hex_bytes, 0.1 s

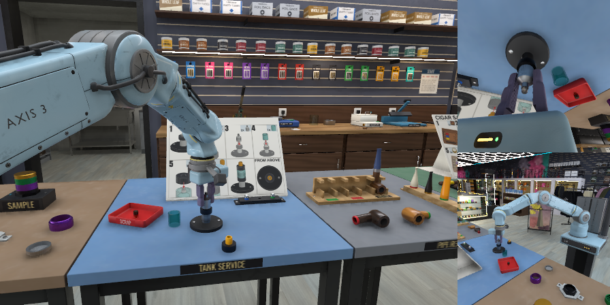R -69 275 687, -1 100 1, -71 0 -71, 24. Camera 348, 0 20 98, 100 -1 0

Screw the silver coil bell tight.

7DF7FE801807803A9FBFC
